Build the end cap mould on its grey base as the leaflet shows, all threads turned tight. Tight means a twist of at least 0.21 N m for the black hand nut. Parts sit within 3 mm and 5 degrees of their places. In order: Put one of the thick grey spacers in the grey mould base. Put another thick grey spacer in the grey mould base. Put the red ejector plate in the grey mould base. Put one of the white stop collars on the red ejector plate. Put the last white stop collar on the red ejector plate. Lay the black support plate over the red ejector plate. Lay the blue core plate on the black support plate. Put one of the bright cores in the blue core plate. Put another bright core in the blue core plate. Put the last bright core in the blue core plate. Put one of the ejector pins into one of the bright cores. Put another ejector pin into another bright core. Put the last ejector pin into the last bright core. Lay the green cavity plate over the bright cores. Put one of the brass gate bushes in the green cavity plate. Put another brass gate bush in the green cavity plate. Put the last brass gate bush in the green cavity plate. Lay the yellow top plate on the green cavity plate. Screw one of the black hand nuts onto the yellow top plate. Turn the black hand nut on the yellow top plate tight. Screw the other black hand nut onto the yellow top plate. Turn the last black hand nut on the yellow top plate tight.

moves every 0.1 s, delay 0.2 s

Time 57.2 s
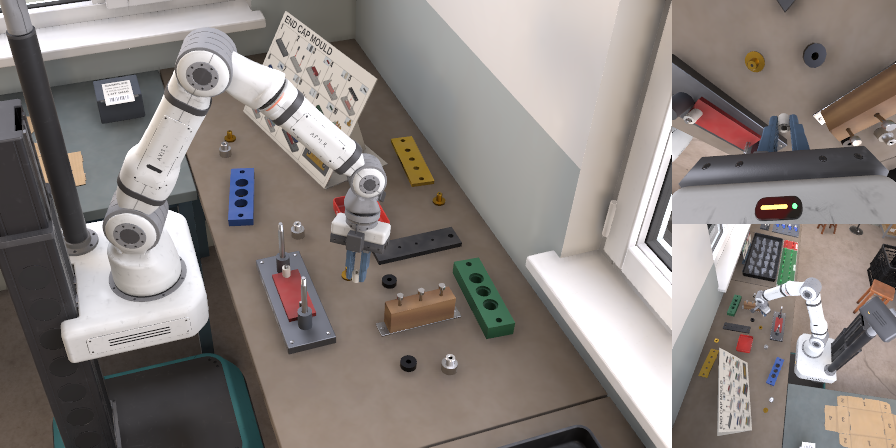C540 R504800559494598480596500472016e438682574

R473497486500480500500
R471497486500481500500
R470497485500481500500
R470496484500482500500
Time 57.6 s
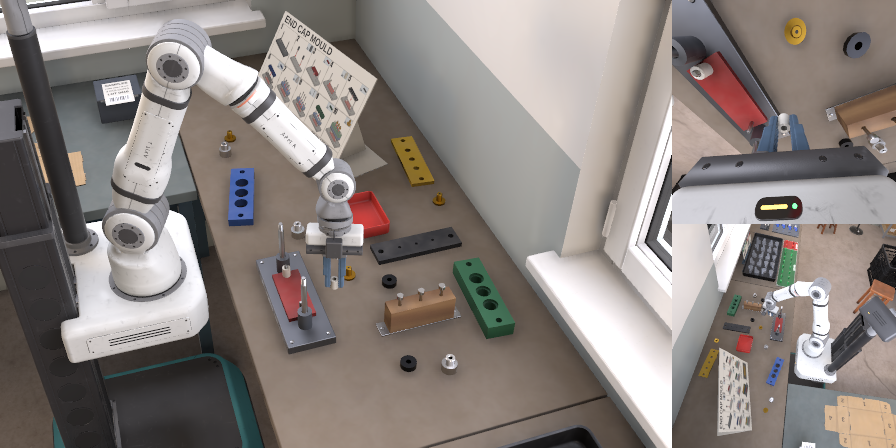C540 R493799553500598480600500501016e427677572

R473496486500485500500
R479498490500489500500
R489499495499494500500
hold
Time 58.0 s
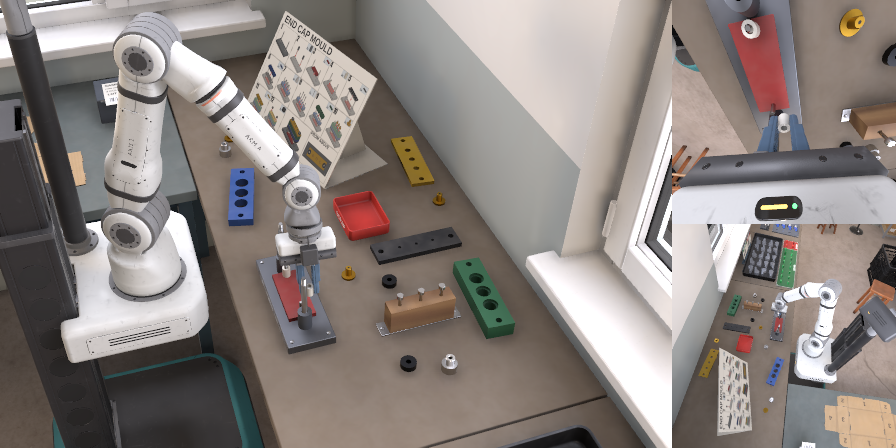C540 R481798547506598480596500526016e414674571

R500500500500500501500
hold
hold
R500505500499500499500
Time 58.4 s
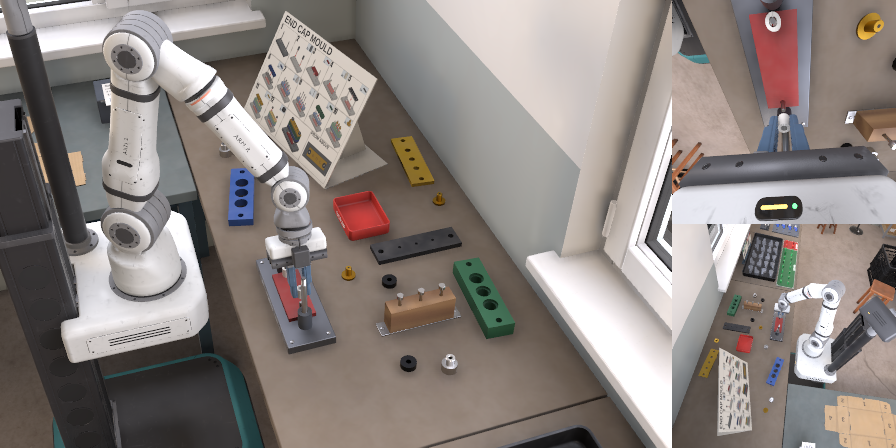C540 R478797545506598480595500531016e411673571

R500510500
R500511500
R500510500
R500514500
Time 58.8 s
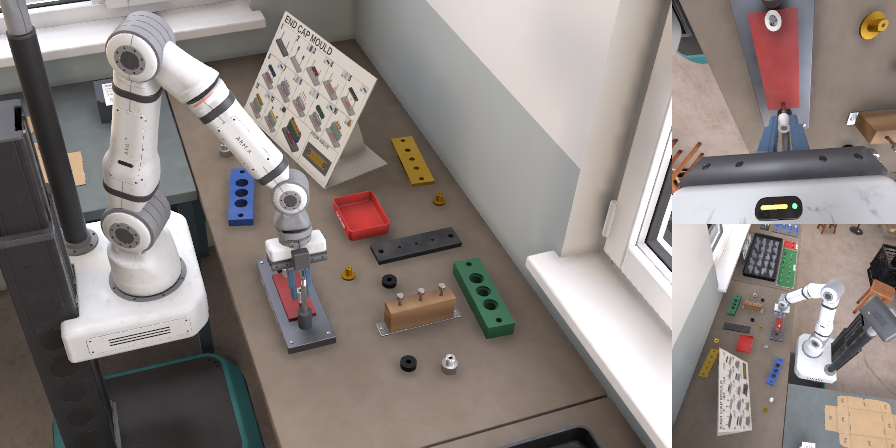C540 R478800545507598479595500531016e413674571

R500518500
R500517500
R499513500
R499507500
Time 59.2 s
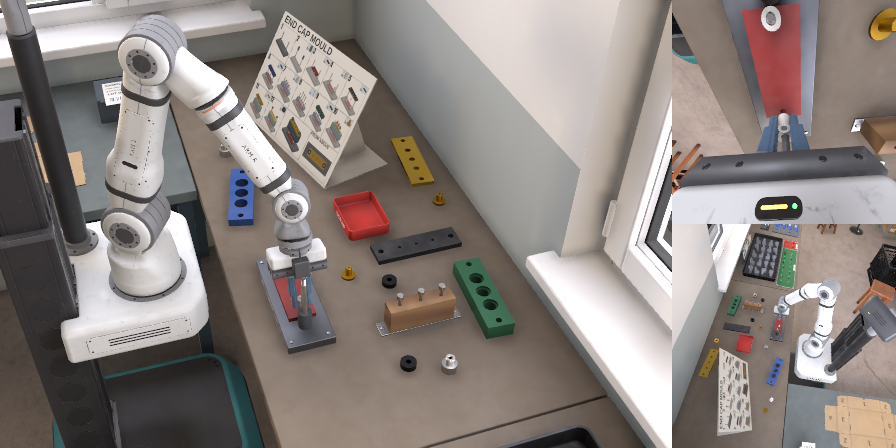C540 R478806545507598479595500531016e418675570

hold
hold
R500501500500500500513
hold
